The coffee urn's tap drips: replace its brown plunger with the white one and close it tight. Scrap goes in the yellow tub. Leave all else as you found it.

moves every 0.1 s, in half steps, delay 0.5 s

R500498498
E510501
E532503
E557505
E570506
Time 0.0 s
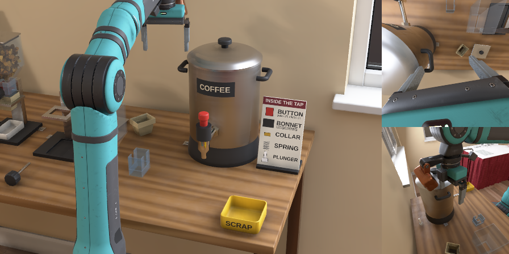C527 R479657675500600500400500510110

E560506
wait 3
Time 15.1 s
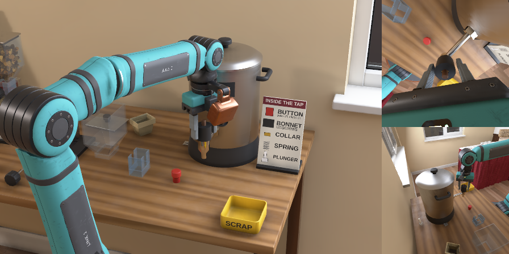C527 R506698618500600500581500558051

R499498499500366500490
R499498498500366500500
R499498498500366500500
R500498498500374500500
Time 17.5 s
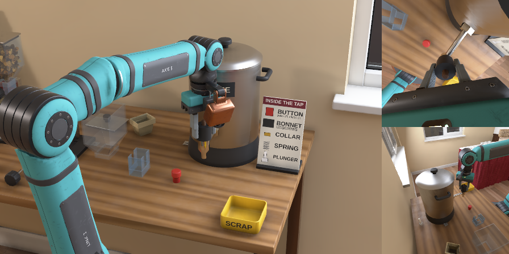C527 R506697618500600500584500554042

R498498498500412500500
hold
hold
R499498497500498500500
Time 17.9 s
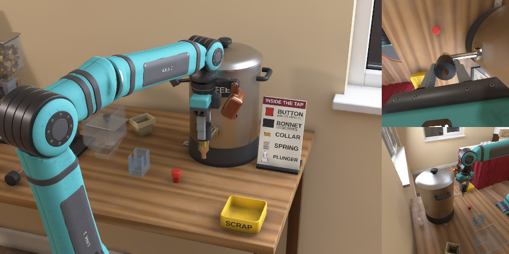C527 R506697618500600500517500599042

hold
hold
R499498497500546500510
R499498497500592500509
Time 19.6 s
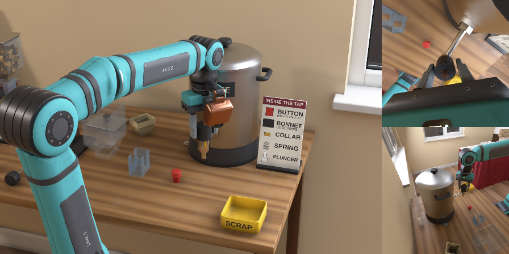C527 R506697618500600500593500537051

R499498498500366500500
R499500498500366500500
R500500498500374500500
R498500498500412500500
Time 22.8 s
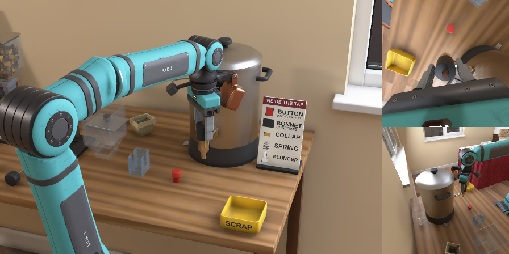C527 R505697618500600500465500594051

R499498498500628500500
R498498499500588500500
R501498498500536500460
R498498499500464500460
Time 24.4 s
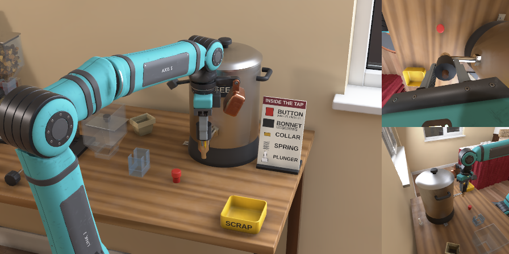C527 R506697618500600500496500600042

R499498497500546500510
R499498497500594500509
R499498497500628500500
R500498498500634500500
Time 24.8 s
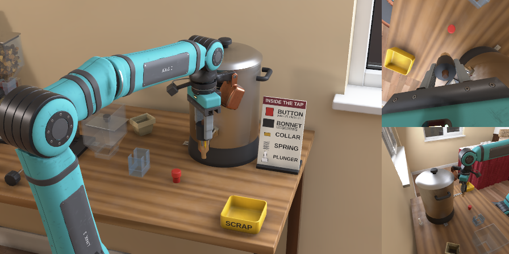C527 R506697618500600500458500591042

R500498498500634500500
R500498498498634500500
R497498499498634501500
R499498498500626500500
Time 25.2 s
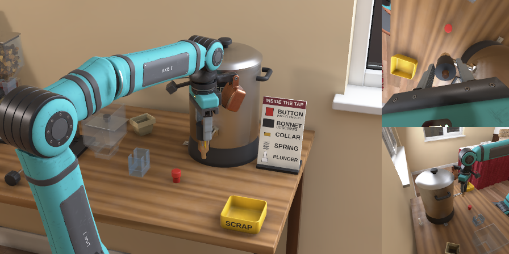C527 R505697618500600500481500598051

R498498499500588500500
R499498497500536500460
R500498500500466500460
R500498500500410500460
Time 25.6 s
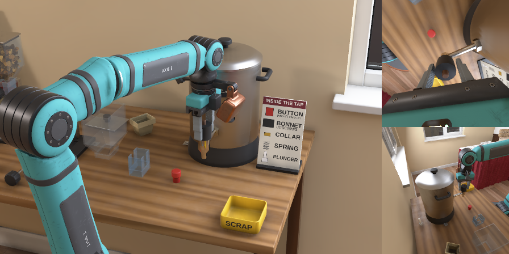C527 R506697617500600500560500580051

R498498499500376500490
R498498499500366500490
R499498499500366500490
R499498498500366500500
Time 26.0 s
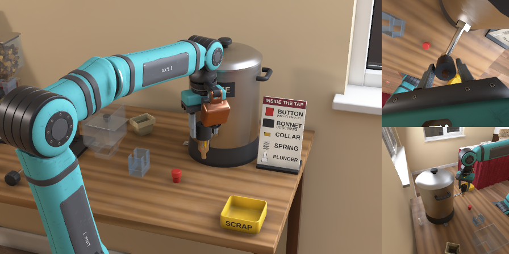C527 R505697618500600500594500534047

R499498498500366500500
R500500498500372500500
R498500498500412500500
R499500498500464500510
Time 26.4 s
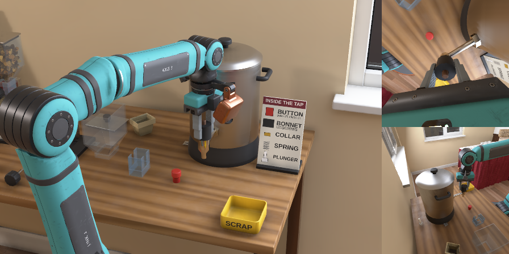C527 R506697618500600500555500583041

R499500497500534500500
R499498497500588500500
R499498497500622500500
R498498498500634500500
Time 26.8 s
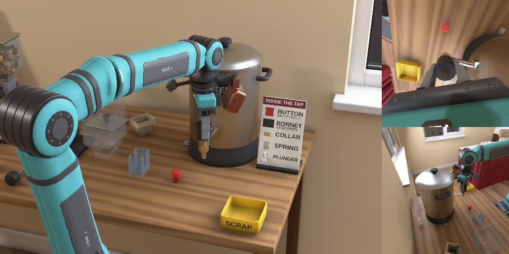C527 R506697618500600500476500597041

R500498500500636500500
R500498500500634500500
R499498498500634500500
R499498498500626500500
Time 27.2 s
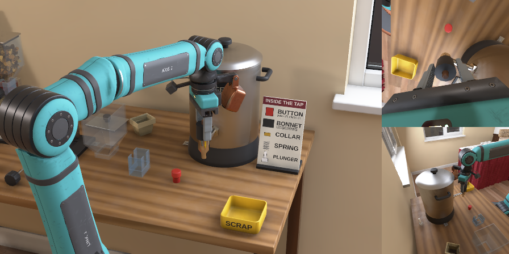C527 R506698618500600500481500598051

R498496499500588500500
R498498499500536500460
R499498497500466500460
R499498497500410500460
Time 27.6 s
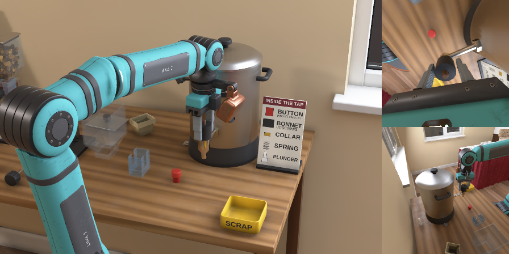C527 R506698618500600500560500580051

R499498497500378500490
R499498497500366500490
R500498497500366500490
R501498497500366500500
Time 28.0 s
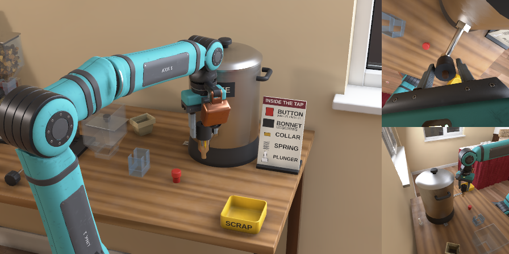C527 R505697618500600500594500534045

R501498497500366500500
R500498498500372500500
R500498498500412500500
R500500498500464500510
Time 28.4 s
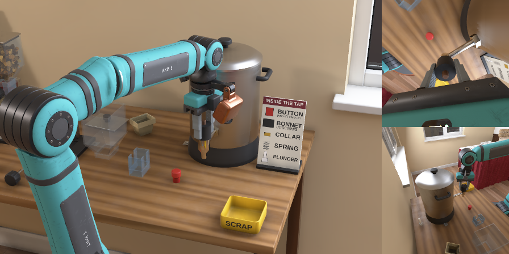C527 R505697618500600500555500583041

R501500498500534500500
R501500498500588500500
R499498497500622500500
R498496498500634500500
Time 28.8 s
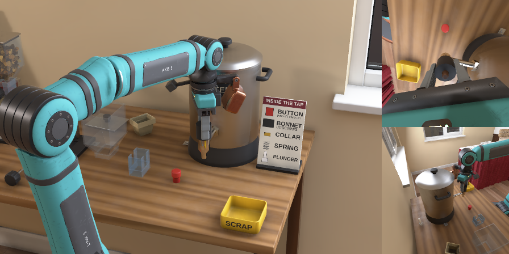C527 R505697618500600500476500597041

R498496498500636500500
R500498500500634500500
R499498498500634500500
R499498498500626500500
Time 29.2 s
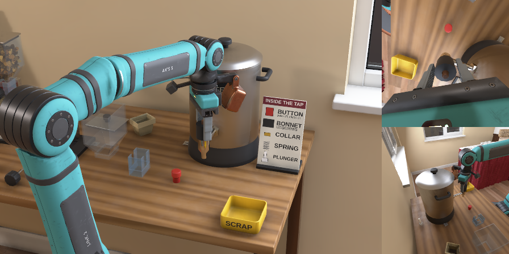C527 R506698618500600500481500598051

R498498499500588500500
R498498499500536500460
R499498497500466500460
R499498497500410500460
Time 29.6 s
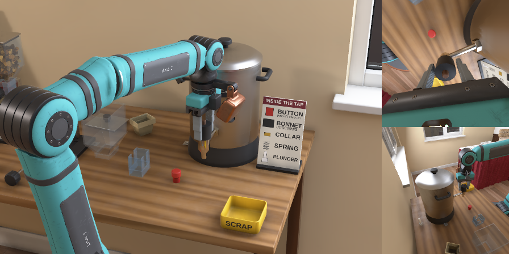C527 R506697618500600500560500580051

R499498497500376500490
R499498497498366499490
R500498497499366499490
R499498498500366500500
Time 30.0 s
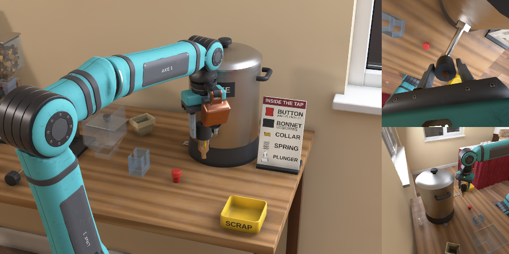C527 R505697618500600500594500534045

R499498498500366500500
R500498498500374500500
R500498498500412500500
R500498498500456500500
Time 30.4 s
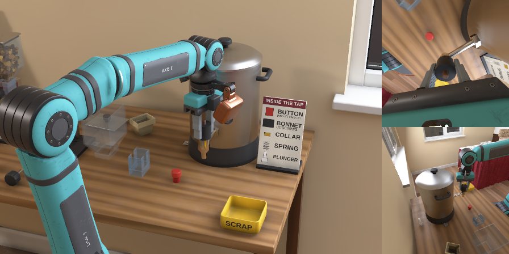C527 R505697618500600500555500583041

hold
hold
hold
R499498497500546500510
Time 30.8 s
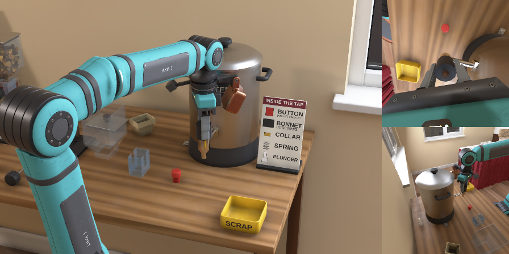C527 R505697618500600500476500597041

R499498497500594500500
R501498498500626500500
R500498498500634500500
R500498498500634500500
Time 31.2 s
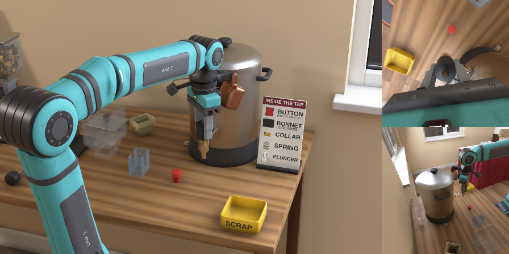C527 R505697618500600500458500591041

R498498498500634500500
R497498499500634500500
R499498498500626500500
R498498499500588500500
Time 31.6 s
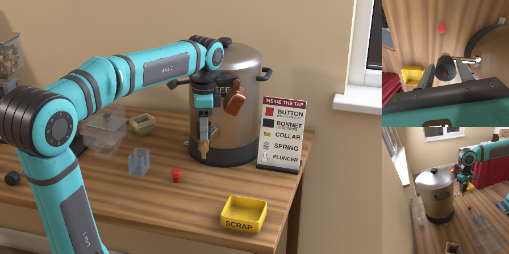C527 R506697618500600500512500599051

R499498497500536500460
R499498497498466499460
R501498498498410499460
R499498497500376500490
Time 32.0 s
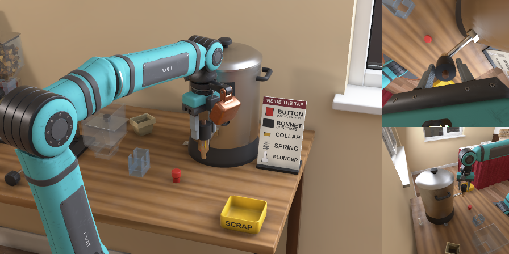C527 R505697618500600501575500566051

R499498497500366500490
R499498499500366500490
R499498498500366500500
R499498498500366500500
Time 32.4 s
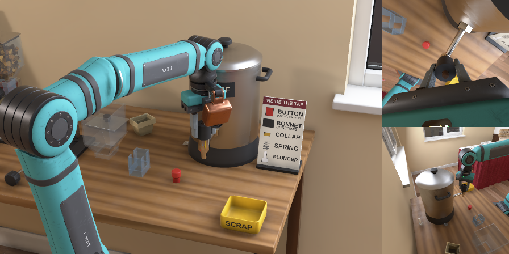C527 R505697618500600500589500546042

R500498498500374500500
R500500498500412500500
R499500498500464500510
R499500497500534500509
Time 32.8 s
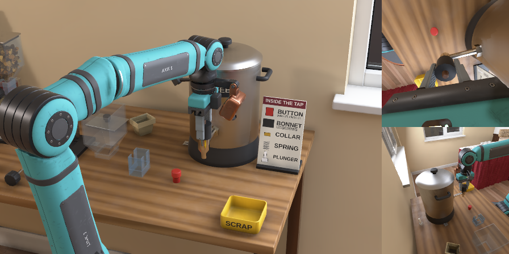C527 R505697618500600500527500596042

R499498497500590500500
R501498498500622500500
R500498498500632500500
R500498500500634500500
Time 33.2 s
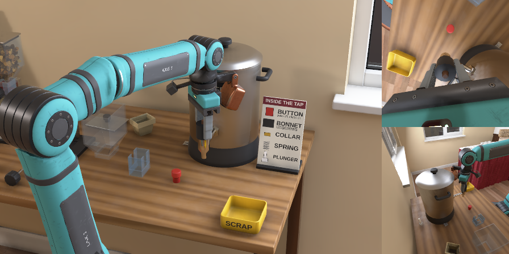C527 R505697618500600500460500592042

R498498498500634500500
R497498499500634500500
R499498498500626500500
R500498497500588500500
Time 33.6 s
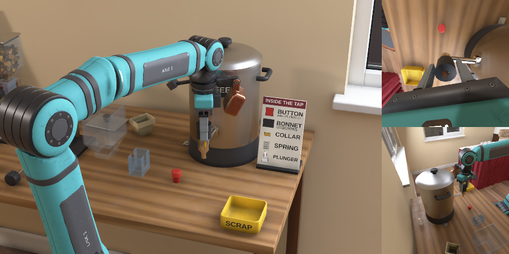C527 R506698618500600500512500599051

R499496497500536500460
R499498497500466500460
R498498499500412500460
R498498499500378500490
